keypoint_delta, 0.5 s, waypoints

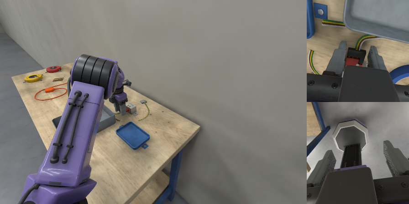R 341 219 76, 0 100 0, 78 0 -63, 94. L -180 482 615, 1 100 0, -72 0 69, 43. Base. Head 39 34. Camera 522, 0 57 82, 100 0 0

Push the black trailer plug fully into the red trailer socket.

R500500500 L489501489499500499499500499 B500500500 E499499
